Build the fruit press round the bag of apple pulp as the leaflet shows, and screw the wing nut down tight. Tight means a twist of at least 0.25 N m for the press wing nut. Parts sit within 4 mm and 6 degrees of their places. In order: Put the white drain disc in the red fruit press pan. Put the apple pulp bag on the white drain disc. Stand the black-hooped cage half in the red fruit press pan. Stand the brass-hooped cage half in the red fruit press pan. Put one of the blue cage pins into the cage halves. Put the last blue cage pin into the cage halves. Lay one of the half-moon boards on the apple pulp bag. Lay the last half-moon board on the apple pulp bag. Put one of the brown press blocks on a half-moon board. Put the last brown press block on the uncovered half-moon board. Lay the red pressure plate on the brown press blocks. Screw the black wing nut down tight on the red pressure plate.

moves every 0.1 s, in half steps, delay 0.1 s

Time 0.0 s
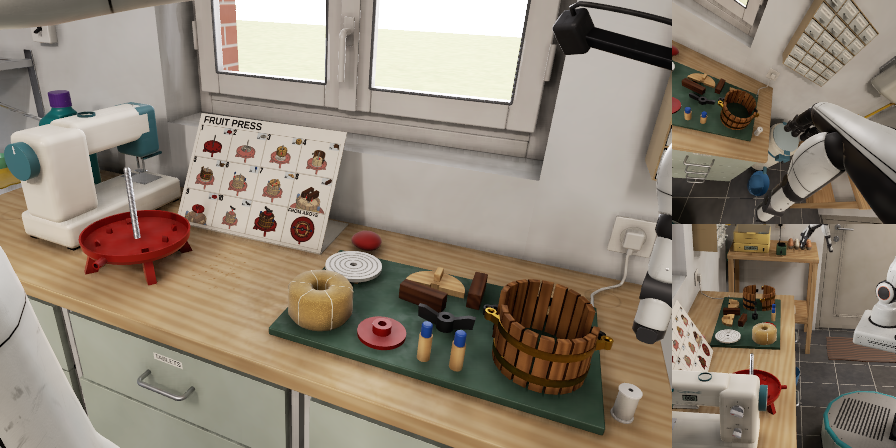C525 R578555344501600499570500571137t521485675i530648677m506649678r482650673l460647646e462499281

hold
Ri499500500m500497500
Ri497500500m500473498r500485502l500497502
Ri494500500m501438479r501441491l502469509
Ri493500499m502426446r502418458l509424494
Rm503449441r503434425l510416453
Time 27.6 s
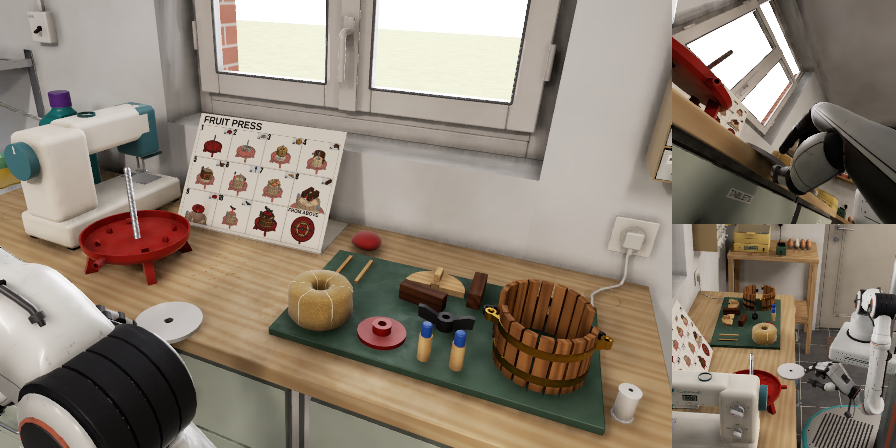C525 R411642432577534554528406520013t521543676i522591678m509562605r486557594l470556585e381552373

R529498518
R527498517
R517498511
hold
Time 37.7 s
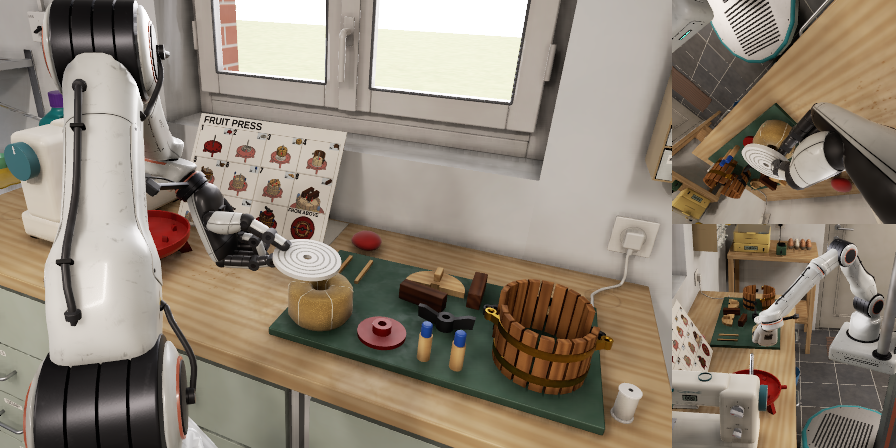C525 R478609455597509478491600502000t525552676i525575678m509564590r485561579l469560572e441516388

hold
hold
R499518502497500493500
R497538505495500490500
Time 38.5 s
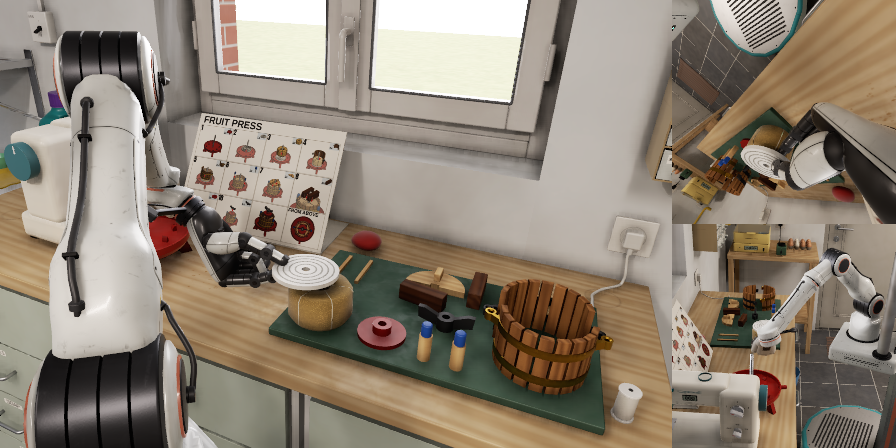C525 R478620457598497478502600496000t525552675i525575678m509564589r485561579l469560572e436526398

R500520500
R501516498
hold
R499500497t499518494i502479491
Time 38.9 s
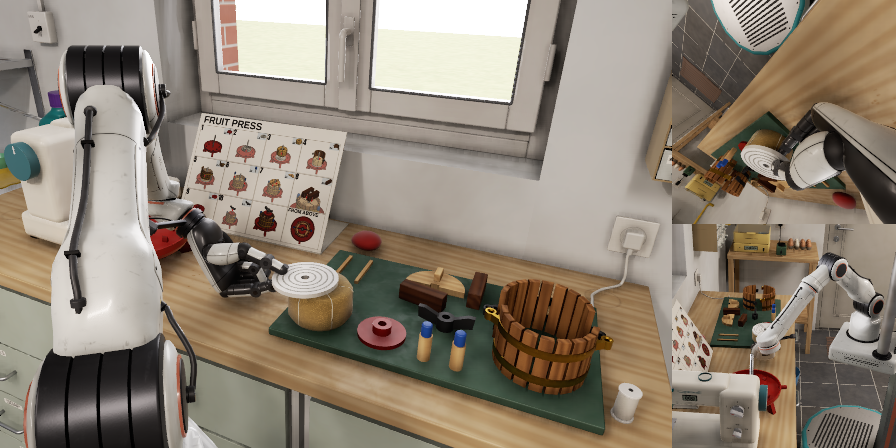C525 R478624457597496478504600496000t525552675i525575678m509564589r485561579l469560572e436529400

hold
hold
hold
hold
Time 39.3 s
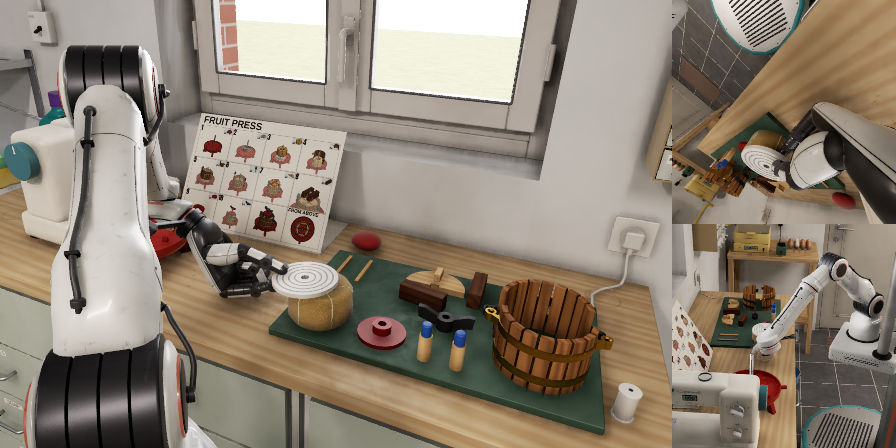C525 R477624457598496478503600496000t523552676i524575677m509564589r485561579l469560572e436529400

hold
Rt500509497i502490496
Rt501500500i500499500
Rt500499500i500501500
Rt500499500i500501500
Rt500499500i500502500
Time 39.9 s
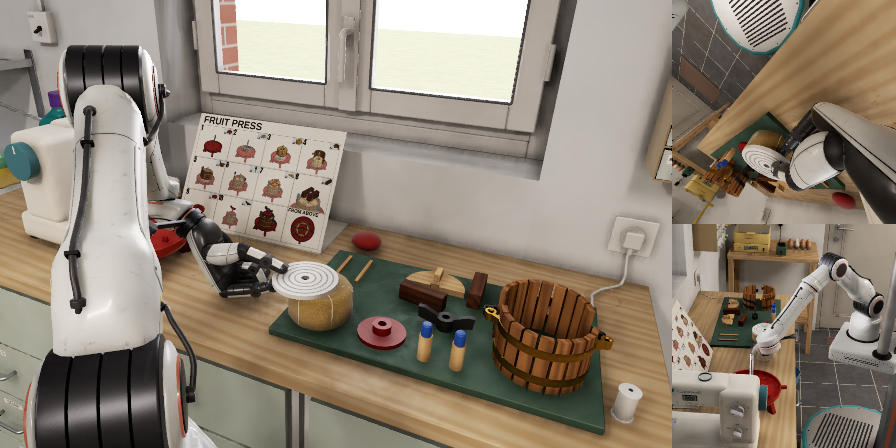C525 R477624457598496478503600496000t524549676i524577678m509564590r485561579l469560572e436529400

Rt500498500i500503500
Rt499494500i499510500m500498504r500498505l501498505
Rt498494500i498510500m500497506l500498504
Rt498497500m500499510r501496506l501497508
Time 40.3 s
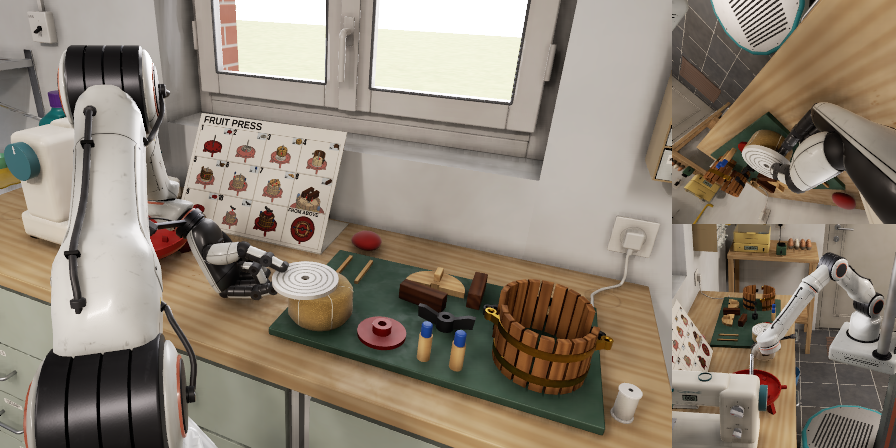C525 R477624457598496478503600496009t523544676i523585678m509562594r486559584l469558576e436529400

Rt499501500m500500506r500499507l500499505
Rr500499506l500500504
Rm500500503r500501505l501500502
R491498499502500501500r500500503l501500502
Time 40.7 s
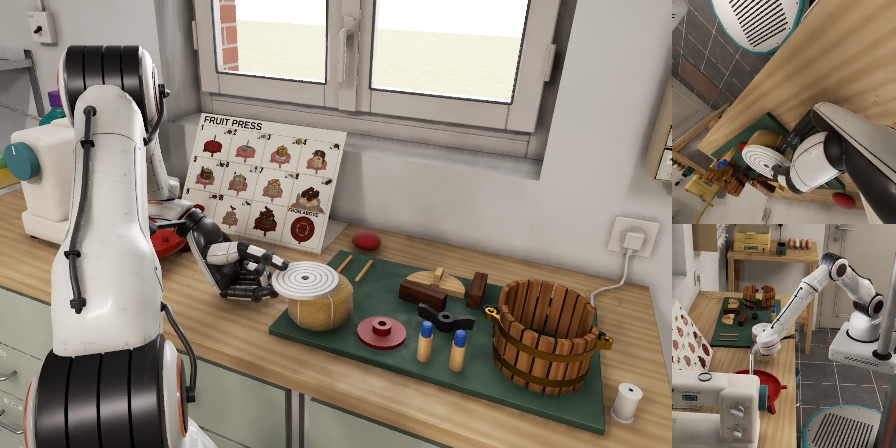C525 R477624457598496478503600496009t522544676i522588678m509561600r486557591l469556582e436529400

R472498504506500501500m499500503r500500503l501500502
R454494509507500507500t500502500i500498500m499501503r500500501l501499502
R449488510507502516500t499500500i500501500m500501503r500500501
R460478508508504524500
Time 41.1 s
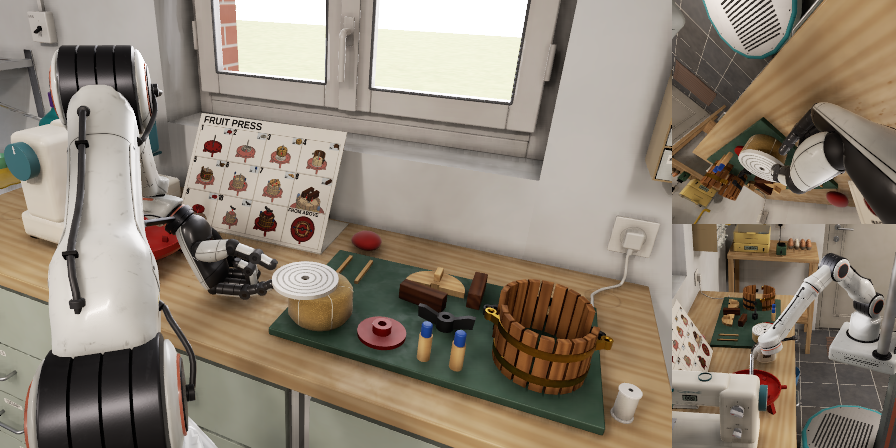C525 R469623459597503478497600500008t522546676i522588678m509562604r486557594l470555584e433528399

R478472505508510529500t500497500i500502500
R493468503508514533500t500494500i499505500
R501468503509516534500t500494500i499506500
R503468502509518534500t500495500i499506500
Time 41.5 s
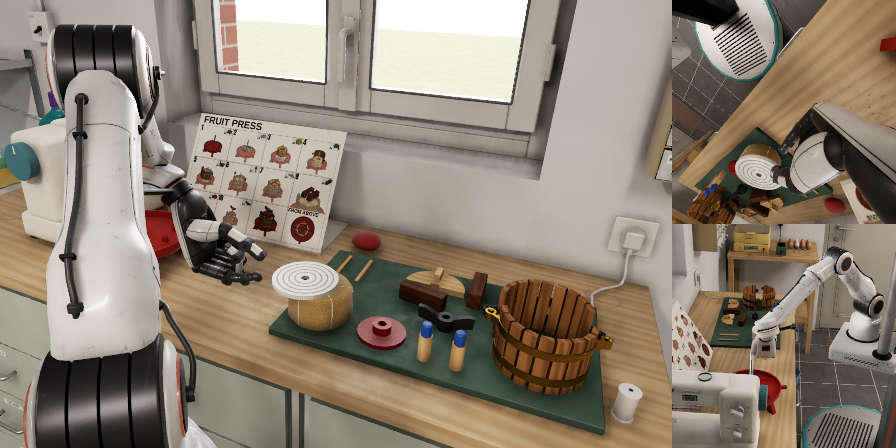C525 R465618460592526471475597508017t521540676i522593678m509562605r486557594l470555584e439521393

R503468502510518532500t500495500i500506500
R505468503511520531500t500495500i500505500
R506470501511520531500t500493500i500506500
R510474499511522531500
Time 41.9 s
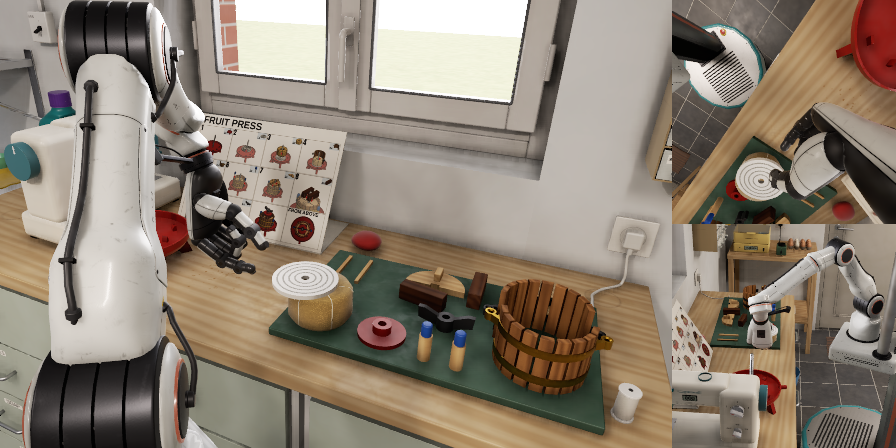C525 R465613460578549462455587519027t521533676i522600678m509562605r486557594l470555584e446516388

R515476498511524528500t500493500i499507500
R524478496511524528500i500505500
R532478494512524526500t500492500i500508500
R539478491513528525500t500496500i500504500
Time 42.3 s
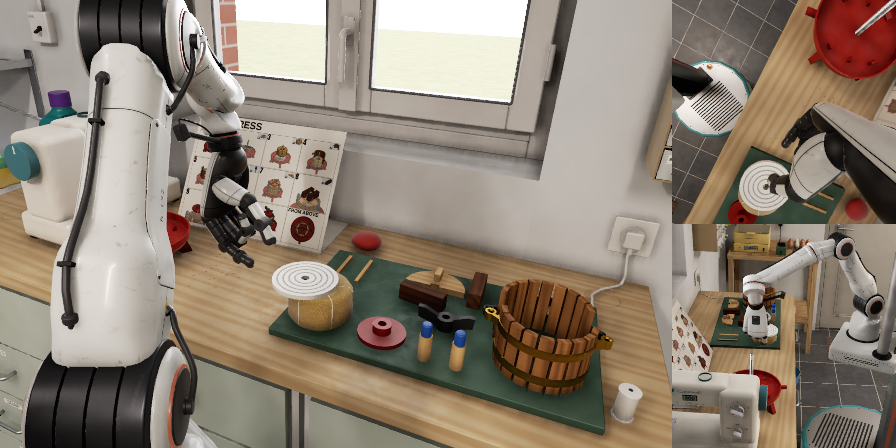C525 R468610460559567455443574535038t521526676i521608678m509562605r486557594l470555584e453512383

R541480491511528524500t501492500i500507500
R544482490511528521500t500496500i500504500
R545482488512528519500t500492500i500508500
R543484487513530520500t500497500i500503500
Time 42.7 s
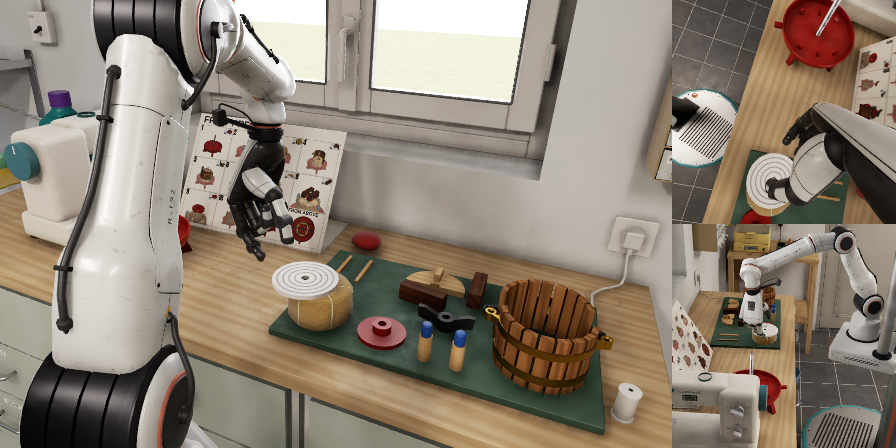C525 R476607458536579451441560554049t521518676i521615678m509562605r486557594l470555584e461508377

R541486488513530520500t500493500i500507500
R538488488513528517500t500497500i500502500
R534492488514528516500t500493500i500507500
R526494488515530517500t500497500i500503500
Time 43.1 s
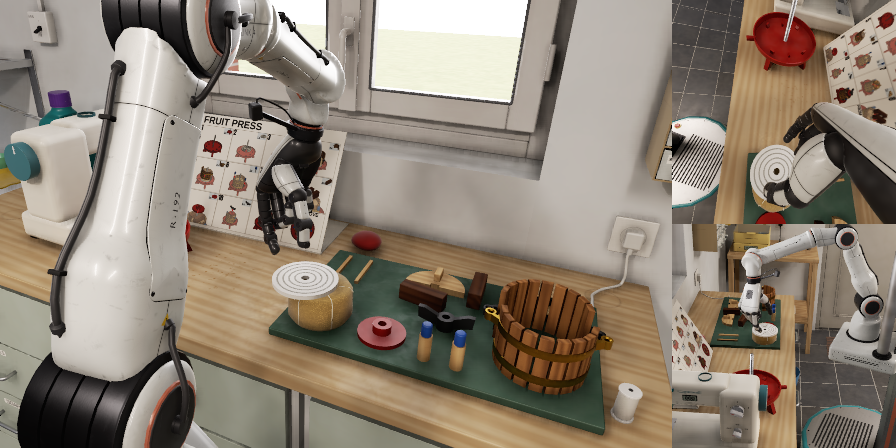C525 R483605456513588454447546571059t521512676i521621678m509562605r486557594l470555584e465506370

R524496489516532515500t500493500i500507500
R521496489516530512500t500497500i500502500
R516498489516530512500t500493500i500507500
R516500489516530512500t500497500i500503500
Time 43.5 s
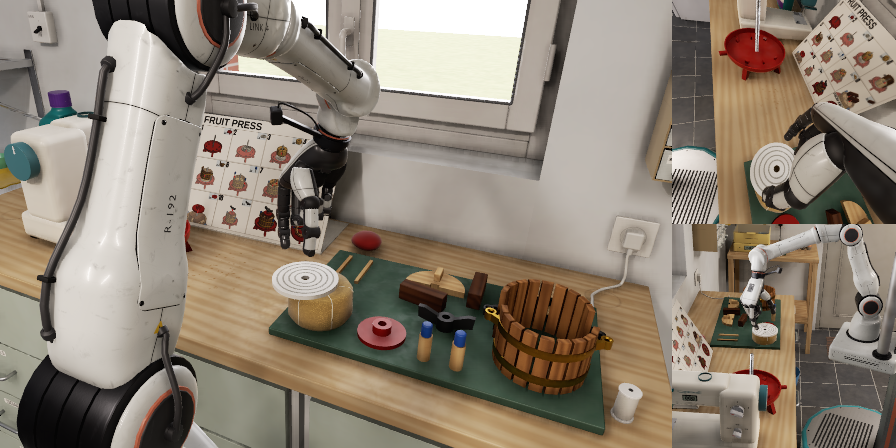C525 R486605455493593464462531587068t521506676i521628678m509562605r486557594l470555584e467503363

R517502487517532511500t500493500i500507500
R515504488518532509500t500497500i500503500
R512506489518532509500t500493500i500507500
R512508489517532506500t500497500i500503500
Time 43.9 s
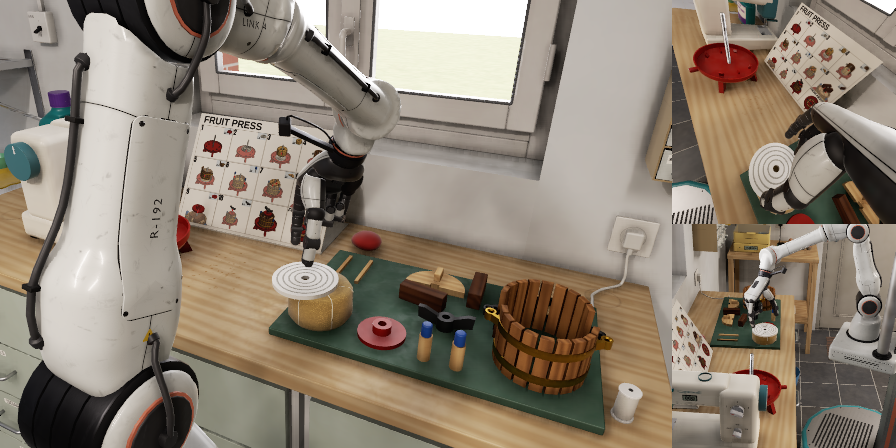C525 R489606454478595479482517597079t521499676i521635678m509562605r486557594l470555584e465500354

R509508489516532505500t500492500i500507500
R507508488517532503500t500496500i500503500
R506512490517532503500t500493500i500506499
R504512490515530502500t500497500i500503499
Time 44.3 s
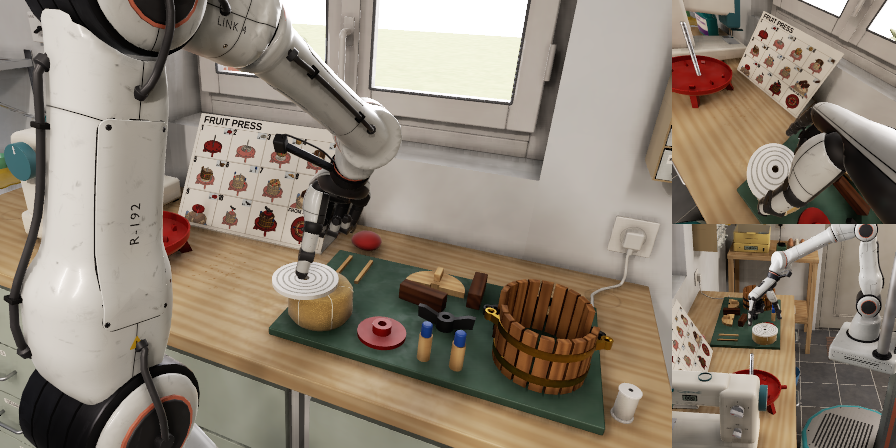C525 R490609453472596497506504600090t521491676i521642678m509562605r486557594l470555584e461498346

R501512494512526500500t500497500i500504500
R499508494507518500500
R499502497504508500500
hold
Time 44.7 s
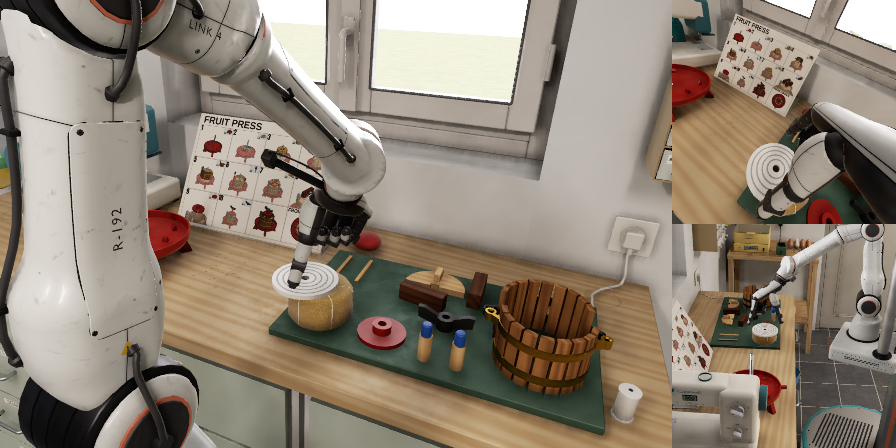C525 R491611453471595508520498598093t521488676i521641679m509562605r486557594l470555584e458498342

hold
R499500497
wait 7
R502516497498500499500
R504532493
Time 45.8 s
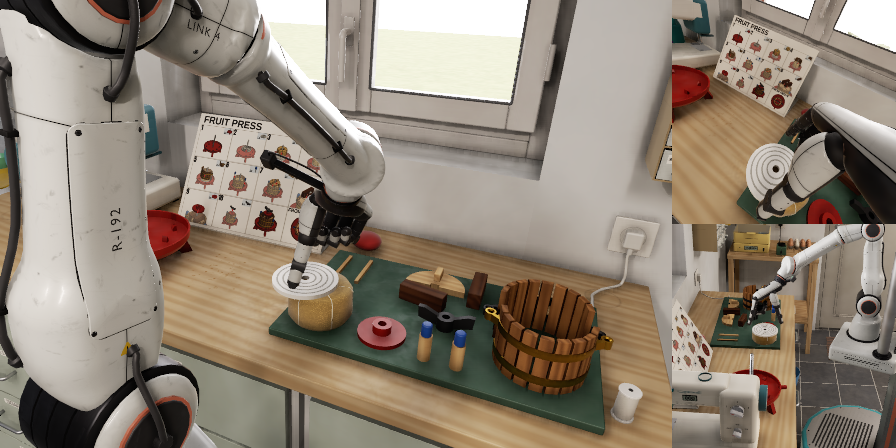C525 R491611453471596508520498598093t521488676i521640679m509562605r486557594l470555584e459498342

R504534493
R503528495
R500524496
R500522496t500504500i500501499
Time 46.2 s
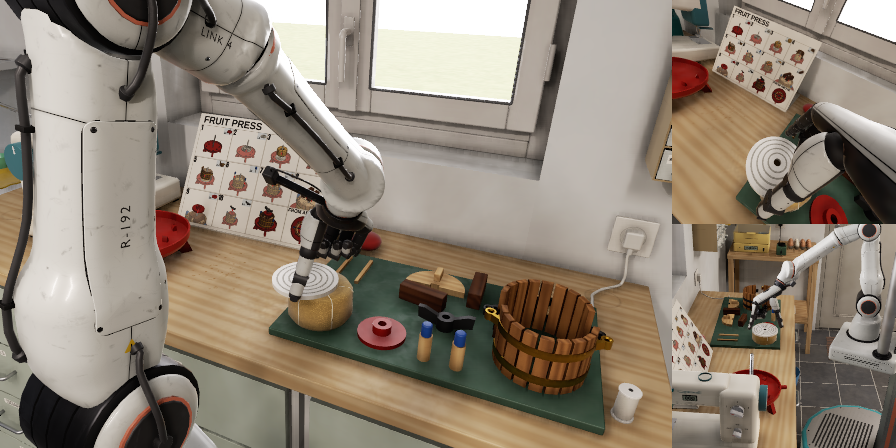C525 R491618452471596507520499598093t521488676i521640679m509562605r486557594l470555584e461498346

R499514497t500506500i500499499
R499506497t500505500i500500499
Rt500501500i500506498
Rt500510502i500498500m500500498r500500498l500500499
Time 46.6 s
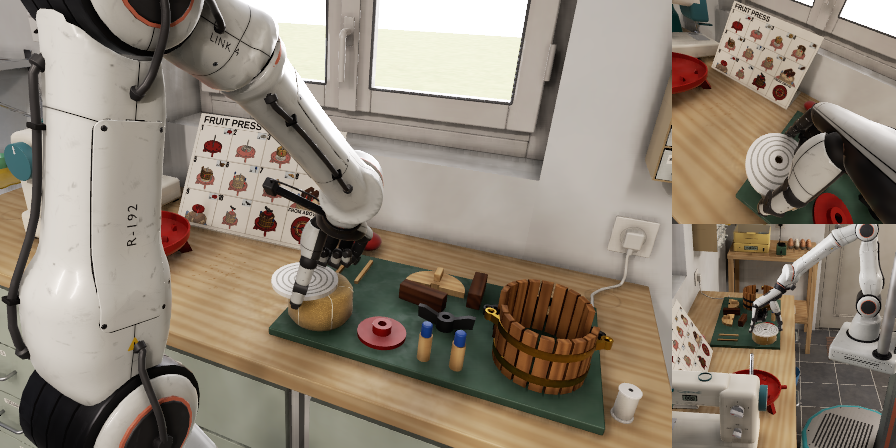C525 R491621452472596507520499598086t521492676i521636680m509562605r486557594l470555584e462498347

Rt501520503i501487502m500499495r500500496l500500496
R500500500t501528503i501479503r500500496l501500496
Rm500500495r500500496l501501496
R499500497t501528503m500500495r500500496l501501496
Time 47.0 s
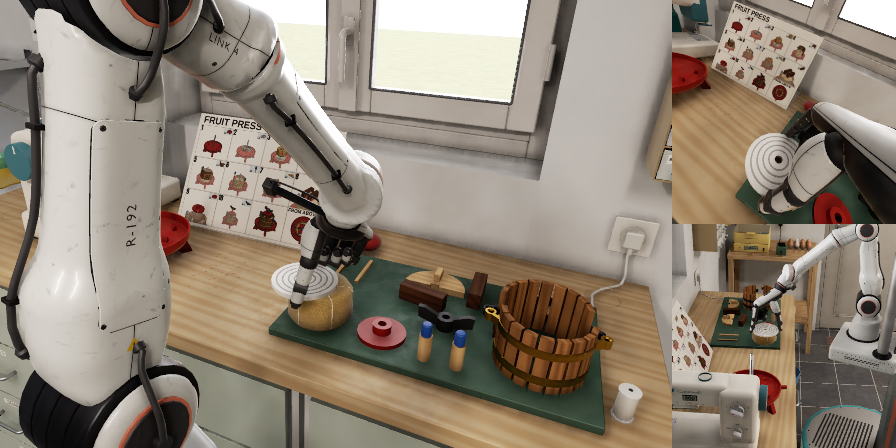C525 R491621452472596507520498598083t521493677i522633680m509561600r486557590l470555580e462498347

Ri500482502m500500496r500500496
Rm500500496r500501496l500501497
Rm500500496r500501496l500501497
Rm500500496r499501496l500501497
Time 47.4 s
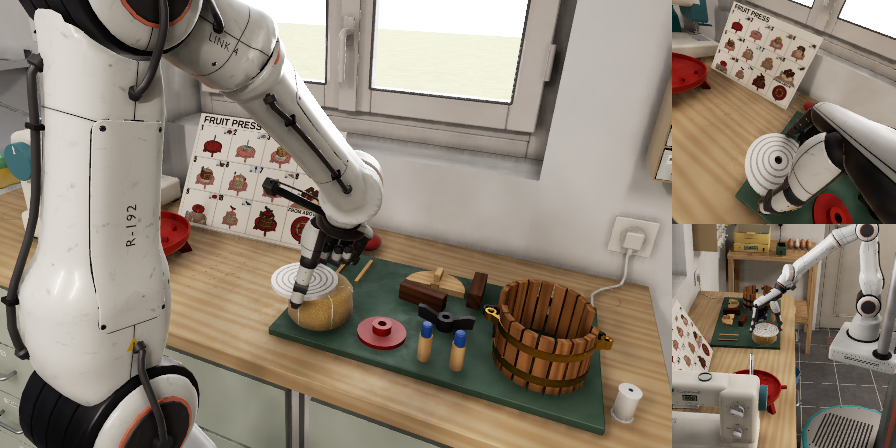C525 R491621452472596507520498598083t521493677i522633680m509562594r486557585l470557576e462498346

R499498497m500501497r499501497l500501497
R499490497
R499482497m500502498r500502498l500502499
R500484500
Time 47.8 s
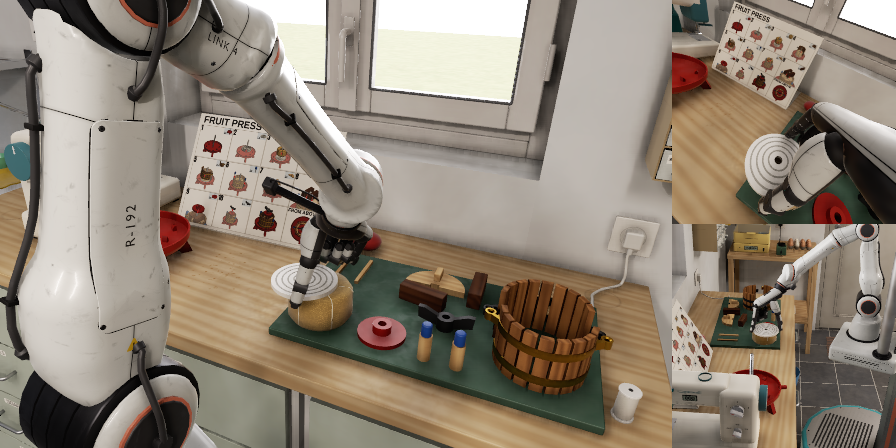C525 R491620452472596507520499598084t521493677i521632680m509563591r486558581l469558573e461498345

hold
Rr499502499
hold
hold
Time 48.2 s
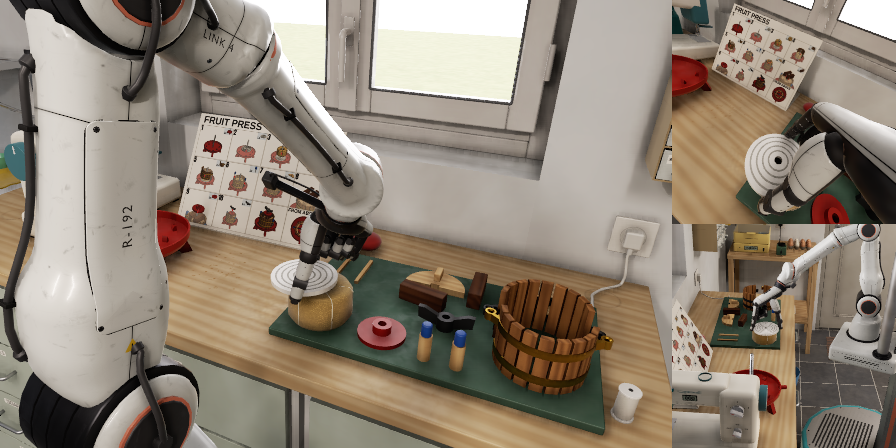C525 R491619452472596507520499598084t521493677i521632681m509564589r485561580l469560572e461498345

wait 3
R498468499
R497438501
R491420504
R480418509
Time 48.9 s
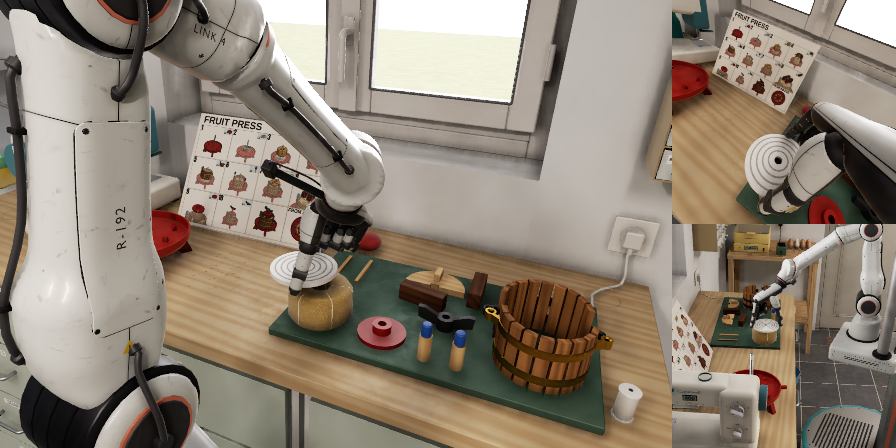C525 R491610452472596507520498598084t521493677i521632681m509564589r485561580l469560572e457497340

R465424518500498500500
R450434527500496500500
R437452533499494502500
R429464538499494502500
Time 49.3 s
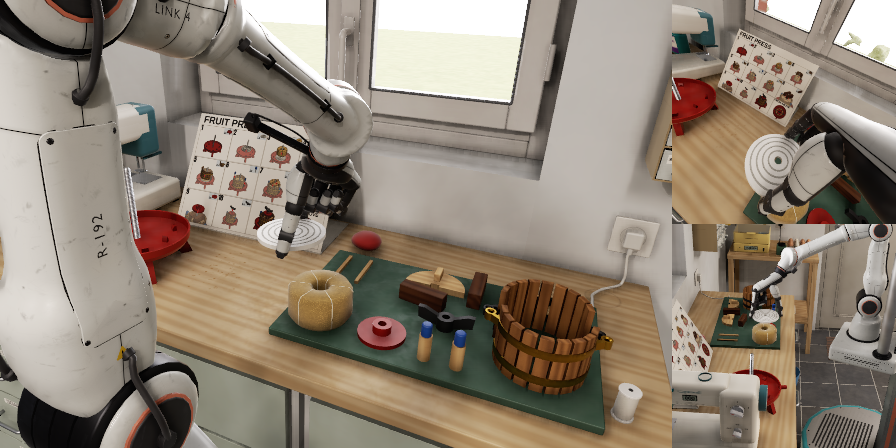C525 R482595457472596507519499598084t521493677i521632681m509564589r485561580l469560572e454497335

R426476539502494501500
R423482539502494501500
R423486539502494501500
R422486541
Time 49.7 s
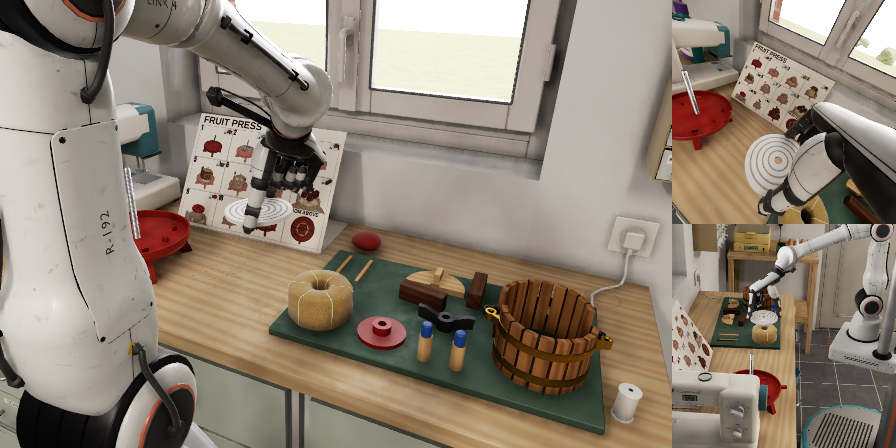C525 R465590466472596505514499599084t521493677i521632681m509564589r485561580l469560572e454497337

R423486539501496503500
R423484539502494504500
R426486539503494502500
R426486539502496501500
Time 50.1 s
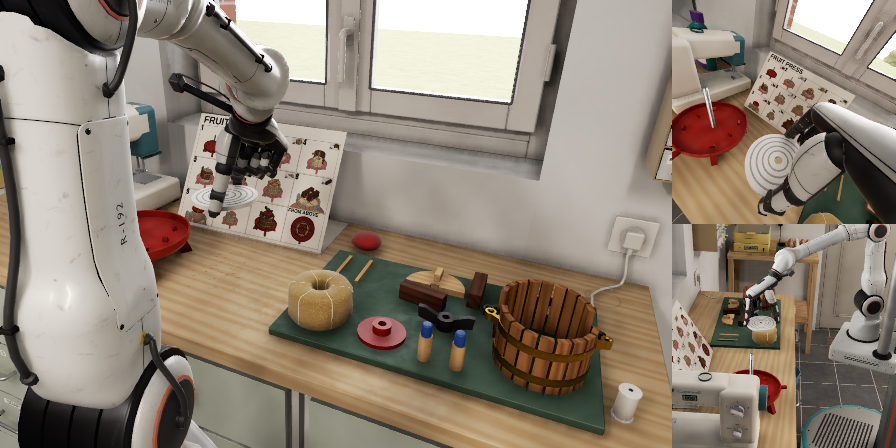C525 R448588475471596504510499599084t521493677i521632681m509564589r485561580l469560572e455498343

R423486539502496501500
R423486539502494504500
R424486538502494504500
R426486539503496502500
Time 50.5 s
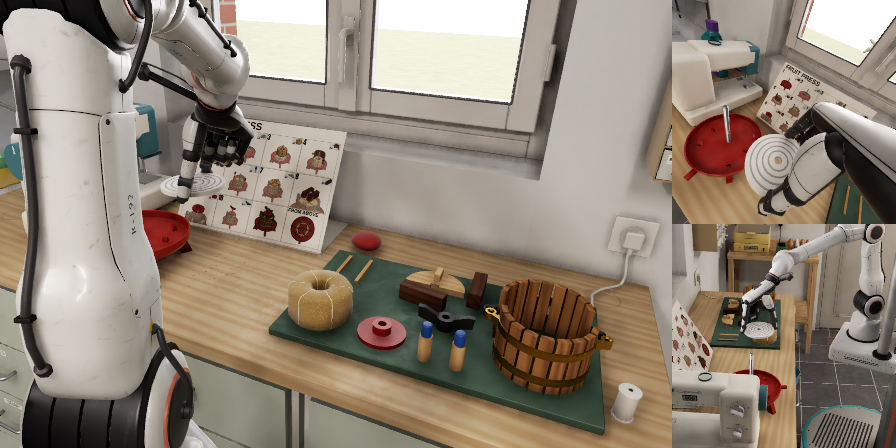C525 R431585485471596503506499600084t521493677i521632681m509564589r485561580l469560572e453499351

R425484540502496501500
R425484540502496501500
R423486539503496502500
R424486538503494502500
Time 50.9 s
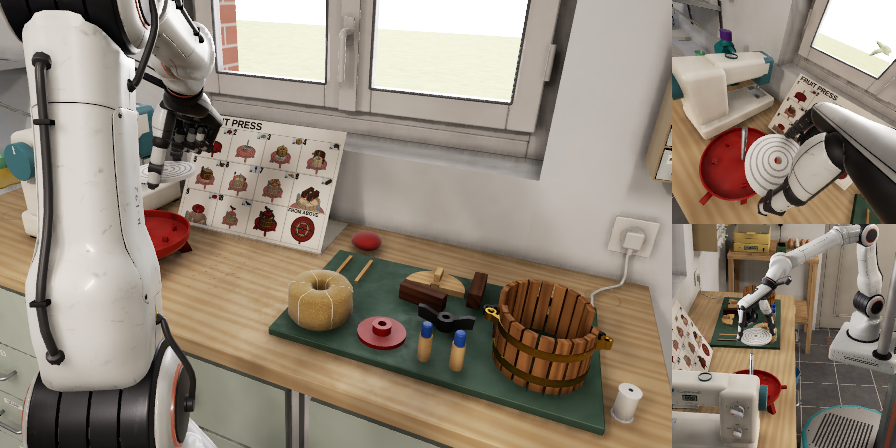C525 R414582494471596502503499600084t521493677i521632681m509564589r485561580l469560572e450501361

R426486539
R433486536501496503500
R447488528
R465492518503498502500
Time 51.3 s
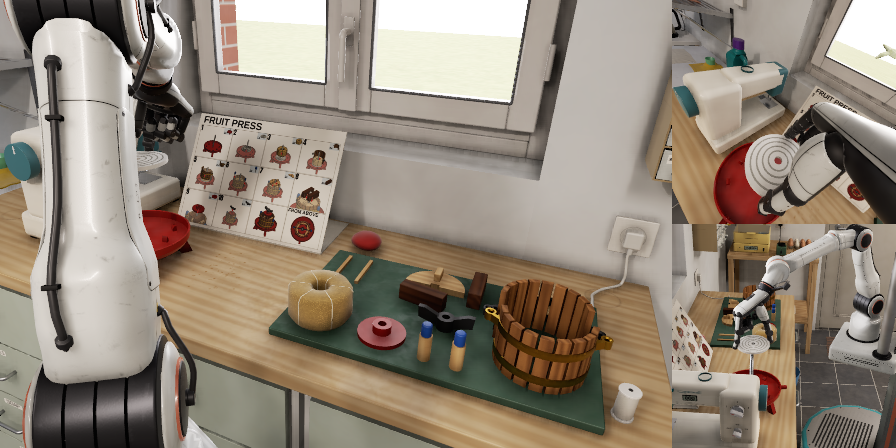C525 R398580503470595501499499600084t521493677i521632681m509564589r485561580l469560572e445505370

R484494507503498502500
hold
hold
hold
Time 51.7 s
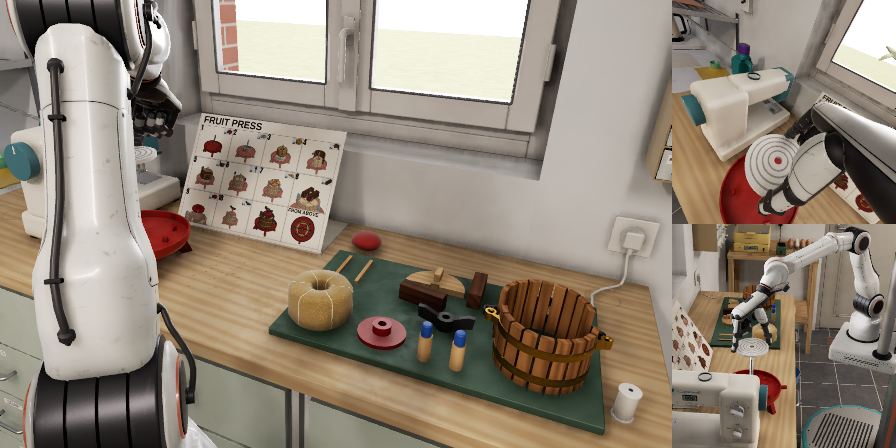C525 R395579505469595501499498600084t521493677i521632681m509564589r485561580l469560572e444506371

hold
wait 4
Rt502529503i500484502
hold
hold
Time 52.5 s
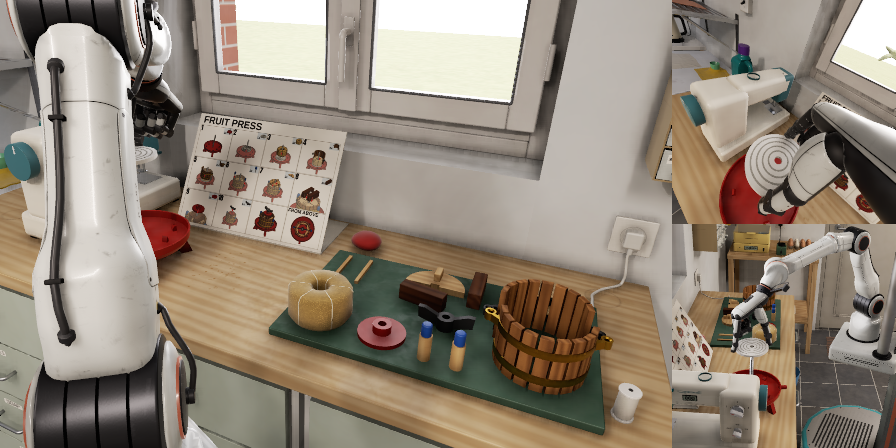C525 R395579505469595502499498600084t521493677i521632681m509564589r485561580l469560572e445506371

R498514499502500501500
R498528499502500504500
R498528499
R501516498
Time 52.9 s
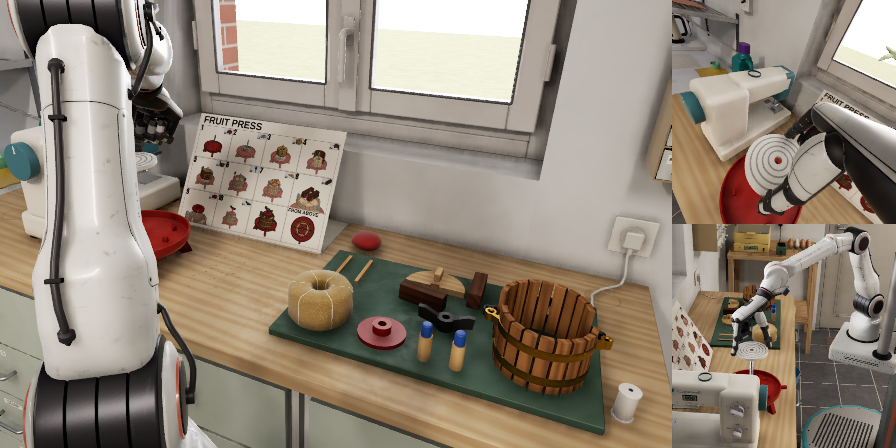C525 R394584505468595502498497600084t522493677i521632681m509564589r485561580l469560572e444506372

R502510497
R502512497
R501526498
R501542498
